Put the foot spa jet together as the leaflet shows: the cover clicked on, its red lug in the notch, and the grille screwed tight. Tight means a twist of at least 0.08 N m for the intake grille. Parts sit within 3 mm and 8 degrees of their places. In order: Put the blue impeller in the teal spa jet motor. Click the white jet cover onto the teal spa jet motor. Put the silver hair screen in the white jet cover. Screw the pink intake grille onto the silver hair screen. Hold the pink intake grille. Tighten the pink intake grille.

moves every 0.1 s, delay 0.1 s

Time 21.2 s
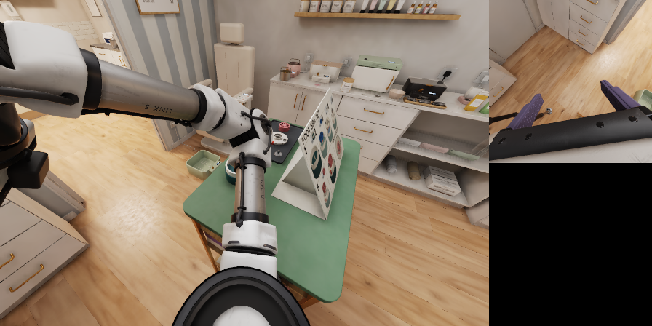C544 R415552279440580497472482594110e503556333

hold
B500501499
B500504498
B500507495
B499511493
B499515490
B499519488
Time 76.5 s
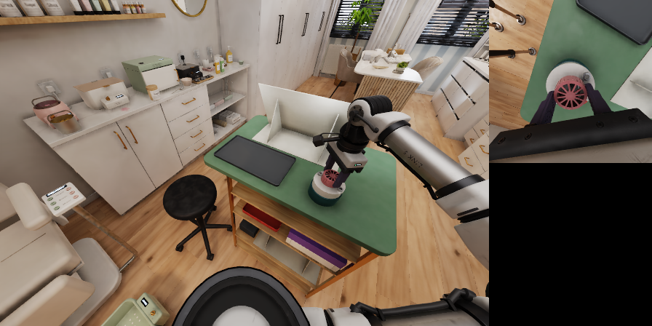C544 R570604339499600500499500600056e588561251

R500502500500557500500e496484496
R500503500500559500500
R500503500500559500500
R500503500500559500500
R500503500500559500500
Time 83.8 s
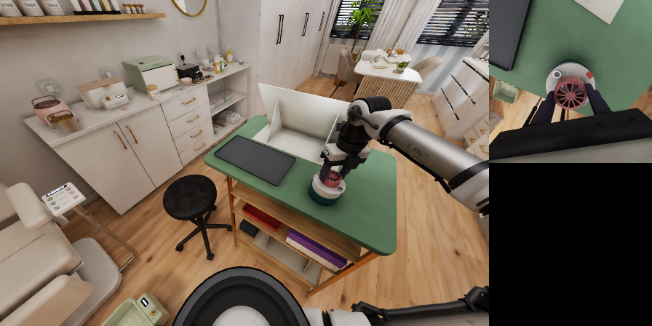C544 R570605339500600500600500503056e584549249

R500503500500559500500e501503500
R500503500500558500500
R500503500500558500500e501502499
R499503500500559500500
R499503500500559500500e502505500
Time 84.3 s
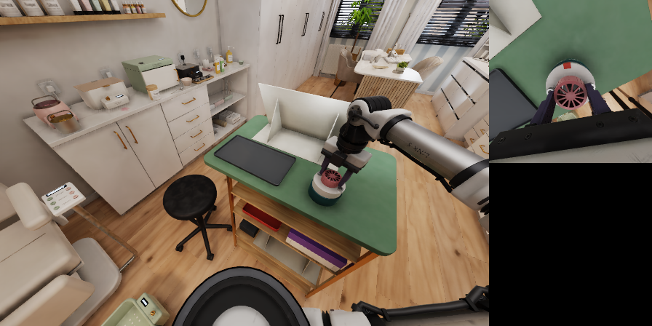C544 R570605339500600500553500415056e584549249

R499503500500559500500e501503500
R499503500500559500500
R499503500500558500500e501502500
R499503500500553500500e502505500
R499503500500546501500
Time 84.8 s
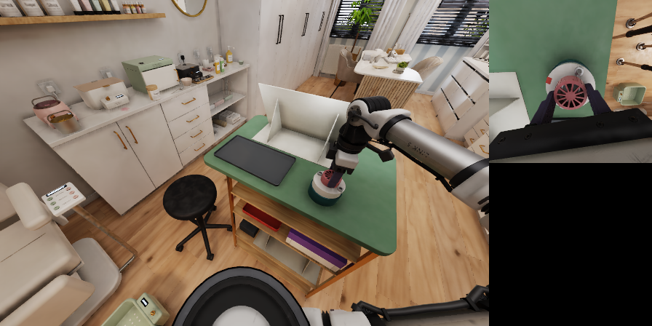C544 R570605339500600499454499411056e584548250

R499502500500529500500
hold
hold
hold
R500502501500499500511
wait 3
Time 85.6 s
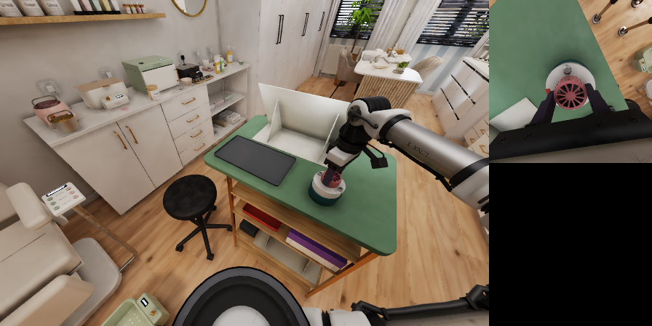C544 R570605339500600499420499440056e583547250

hold
R500501500
R500500499500489500500
R500500499500470500500
R500499500500453500500
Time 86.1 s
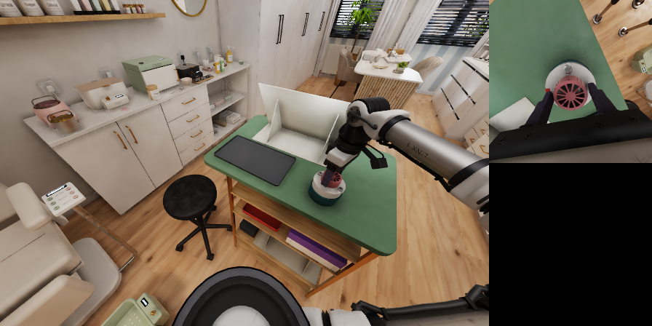C544 R570605339500600499424499435067e584548250

R500499501500444501500
R500499500500442500500e506519502
R500499500500441500500
R499499500500441500500
R500500500500441500500
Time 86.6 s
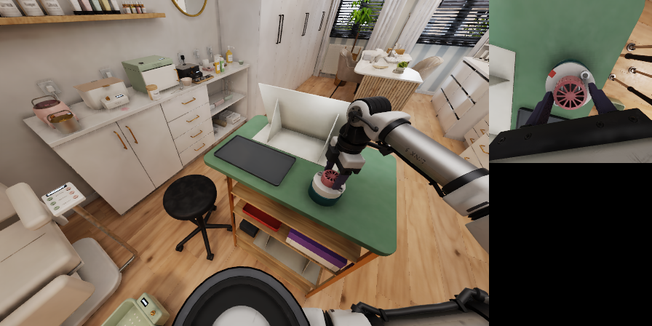C544 R570605338500600499507499400067e586556250

R500501500500441500500
R500500500500441500500e502509501
R500500500500442500500e500500500
R500500500500442500500
R500500500500441500500e500500500
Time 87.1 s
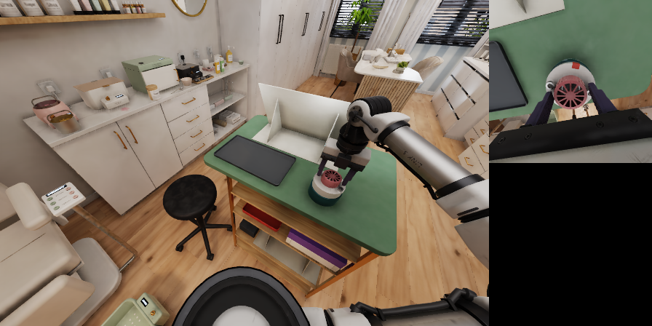C544 R570605339500600500590500456067e587560251

R500500500500441500500e499495499
R500500500500441500500
R500500500500441500500
R500501500500441500500e499497500
R500500500500441500500
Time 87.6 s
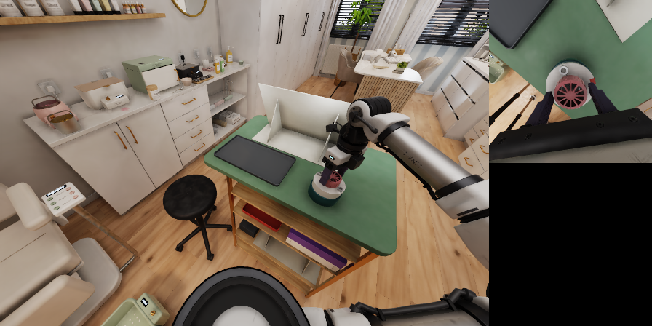C544 R570605339499600500583501555067e588562251

R500499499500441500500
R500500500500441500500e500500500
R500501500500443500500e499495499
R500500500500446500500
R500500500500458500500
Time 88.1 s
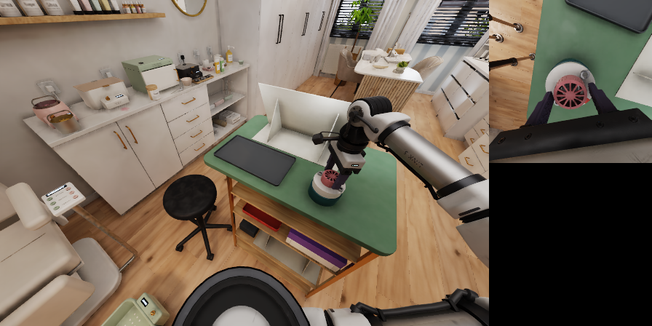C544 R570605338499600500495500600067e587560251

R500500501500478500500
hold
hold
R500500500500501500460
R500500500500501500460
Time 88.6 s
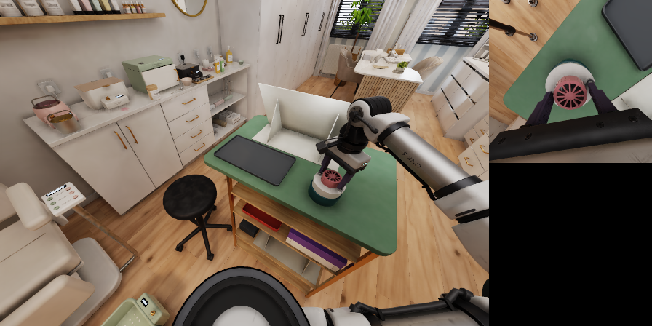C544 R570605339499600500458500591067e588562251

R500500500500500500460
hold
R500500500500500500460
R500500500500500500490
R500500500500510500490
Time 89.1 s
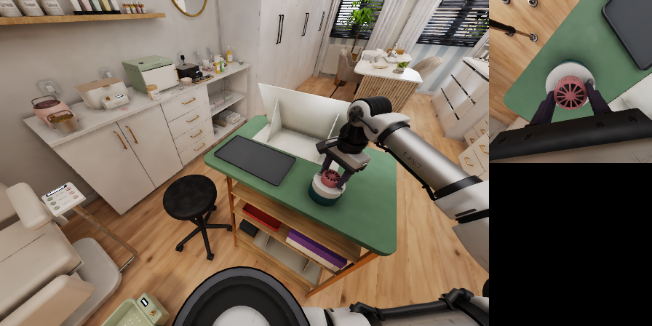C544 R570605339499600500458500591056e588562251

R500501500500527500490
R500502500500543500500
R500502500500553500500
R500503500500557500500
R500504500500558500500
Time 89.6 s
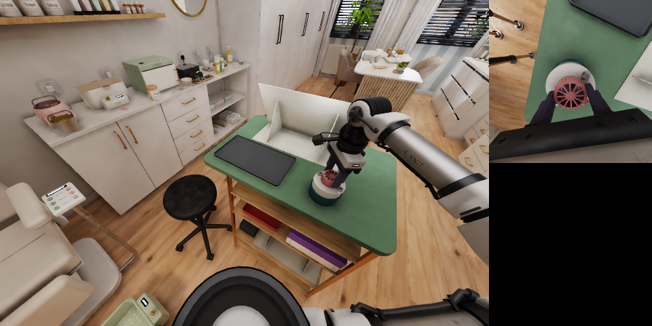C544 R570605339499600500510500599056e587559251

R500504500500559500500
R500504500500559500500e495483496
R500504500500559500500e494481497
R500504500500559500500e496489498
R500504500500559500500e500499499
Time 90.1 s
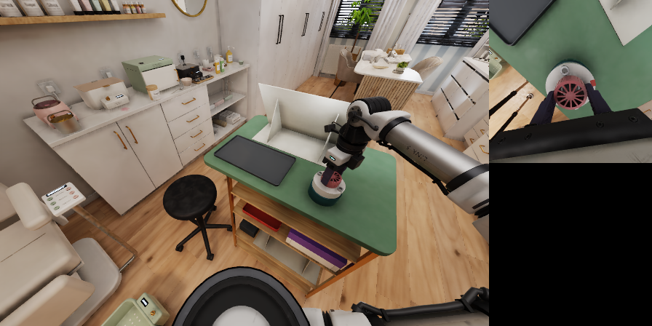C544 R570605339500600500591500542056e585550250

R500504500500559500500e499497499
R500504500500559500500e501502499
R500504500500559500500e501503499
R500504500500558500500e501503499
R500504500500558500500e501502499
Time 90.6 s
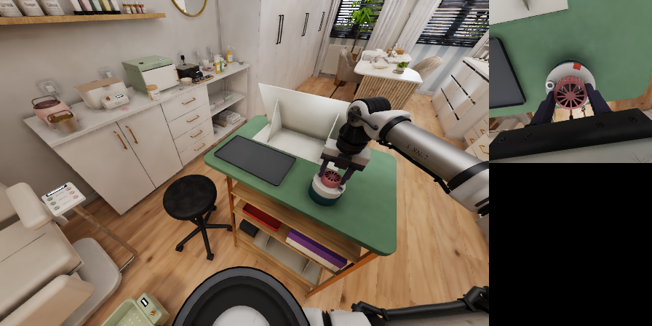C544 R570605339500600500582500442056e584549250

R500504500500559500500e500500499
R500504500500559500500e502505500
R500504500500559500500e500500499
R500504500500559500500e500500499
R500504500500556500500e501503499
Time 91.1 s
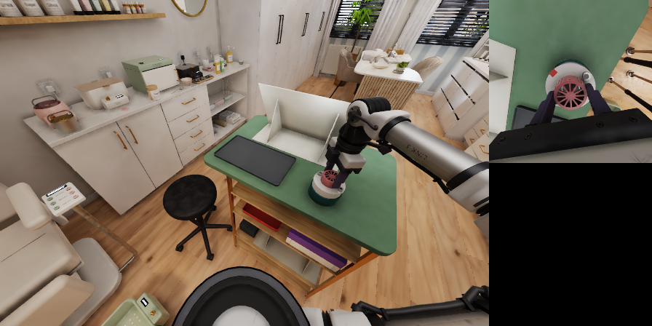C544 R570605339500600499492499400056e584549250

R500504500500551500500e501502498
R500504500500538500500
R500504500500520500500
hold
hold
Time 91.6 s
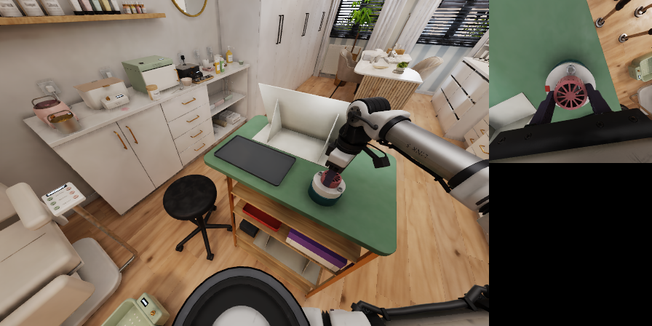C544 R570605339500600499427499431056e584548250

R500503500500502500529
hold
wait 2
R500503500
hold
R500498500
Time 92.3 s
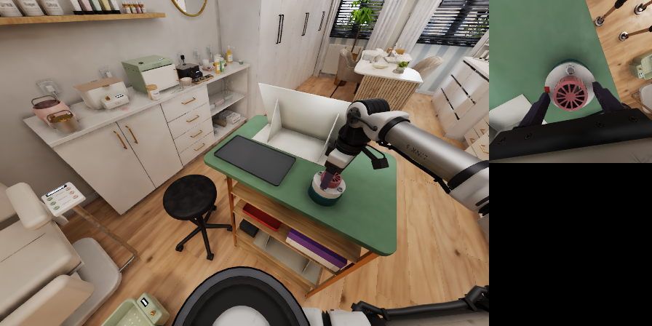C544 R570606339500600499426499433085e584548249

R500490500
R499481499501498500500
R496474495502493498500
R492472490504488496500
R487474484506479493500e500501477
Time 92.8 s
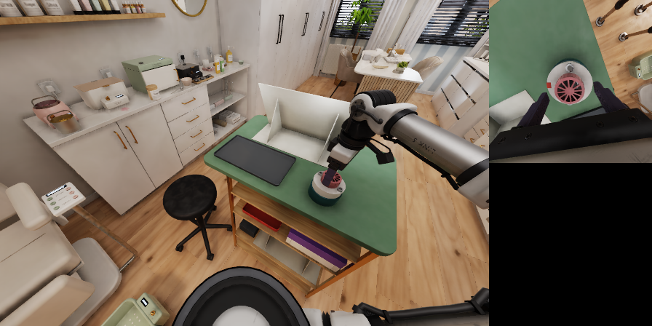C544 R569599338500600501429501430085e583545248

R483478478508472490500e505515471
R481480474508468488500e503515467
R480481474508468486500e499509466
R482483476506471486500
R484486480504476488500
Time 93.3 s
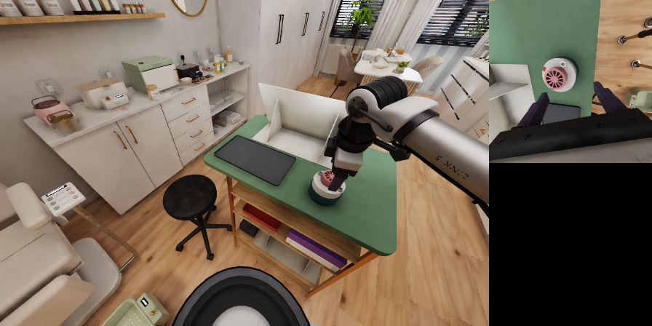C544 R561587327514597518470522407085e583549233

R490491487502484492500
R495496494501491496500
R498499498
hold
hold
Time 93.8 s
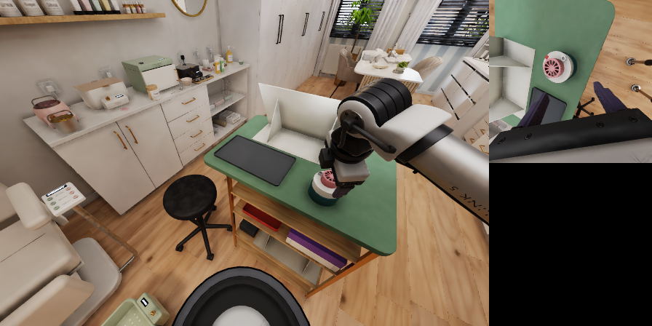C544 R557583321521594528499528404085e582550226

hold
hold
hold
hold
hold
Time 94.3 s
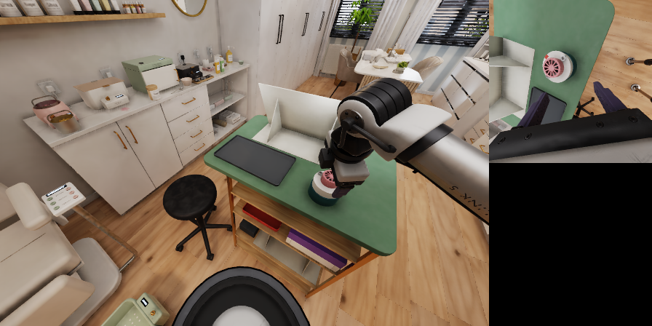C544 R556583321521594527498528404085e582550226

hold
hold
hold
hold
hold
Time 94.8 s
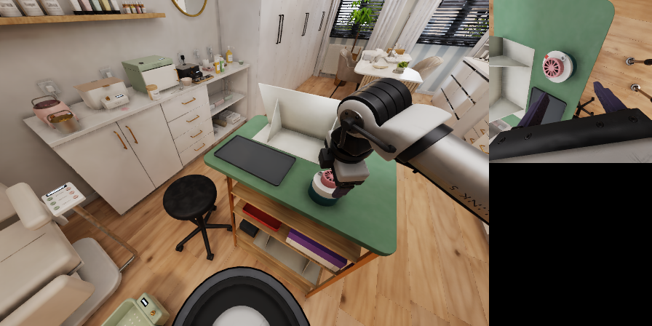C544 R556583321521594527498528404085e582550226

done
